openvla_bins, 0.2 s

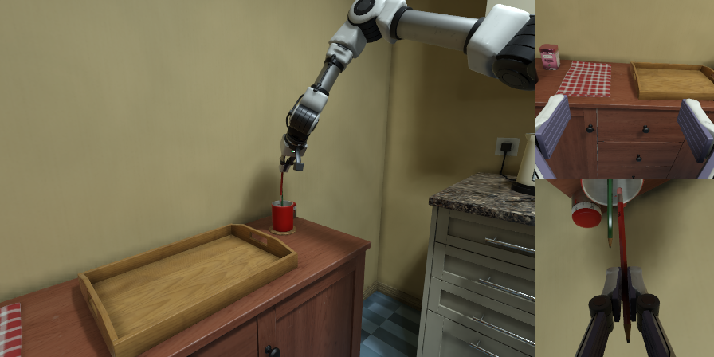R 56 -39 970, -21 58 78, -97 -3 -24, 6. L -72 89 24, -60 -9 80, 80 -20 57, 96. Camera 412, -2 -98 -22

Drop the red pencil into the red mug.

127 147 133 128 128 128 0 128 128 128 128 128 128 255
